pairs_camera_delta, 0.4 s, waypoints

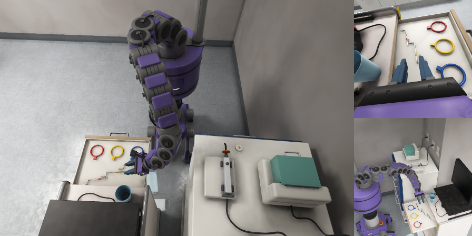R -241 248 1035, -79 35 50, -5 -85 52, 32. Base. Camera 1813, 2 -53 -85

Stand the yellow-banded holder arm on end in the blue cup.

position x=-31 y=+27 z=+57 rotation rx=+0.1 ry=+0.7 rz=+0.3 grip=-6 | base forward=+0 left=+0 turn_left=+0.0
